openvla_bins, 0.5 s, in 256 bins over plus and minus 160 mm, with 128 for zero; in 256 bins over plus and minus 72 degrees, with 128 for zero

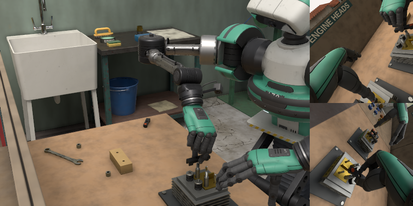R 118 145 990, -17 94 29, 45 34 -83, 4, tips 15 33 124, 16 60 126, 7 45 63, -10 43 56, -22 41 51. L 196 189 783, -33 85 40, 92 39 -8, 96, tips 15 12 123, 21 -106 124, 4 -106 125, -13 -107 122, -28 -104 102. Base. Camera 1441, -2 -92 -38

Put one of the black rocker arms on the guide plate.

128 131 131 128 130 128 1 128 128 128 128 128 128 128 128 128 128 128 128 128 128 128 128 128 128 128 128 128 255 128 128 128 128 128 128 128 128 128 128 128 128 128 128 128 128 128 128
